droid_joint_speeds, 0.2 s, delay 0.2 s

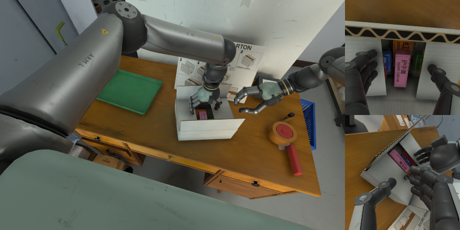R joints 80 43 -88 73 -71 44 51, 557 -158 192, -24 73 -64, 39 67 63, 25, tips 0 -21 144, 23 22 147, 0 21 146, -23 23 146. L joints 96 1 -115 73 -67 12 -89, 563 -18 114, 0 0 -100, 30 -95 0, 97, tips 0 59 145, 23 -55 147, 0 -56 147, -23 -58 146. Torso joints 773. Base. Head 15 57. Camera 123 16 701, 52 14 -84, 26 -96 0

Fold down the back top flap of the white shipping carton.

[-0.02, 0.29, 0.07, 0.43, 0.09, -0.08, 1.42, 0.78, 0.000, 0.000, 0.000, 0.000, 0.000, 0.000, 0.000, 0.000, 0.000, 0.000, 0.000, 0.000, 0.00, 0.00, 0.00, 0.00, 0.00, 0.00, 0.00, 0.19, 0.000, 0.000, 0.000, 0.000, -0.007, -0.003, 0.000, 0.000, 0.000, 0.000, 0.000, 0.000, 0.000, 0.000, 0.000, 0.00, 0.00, 0.00]
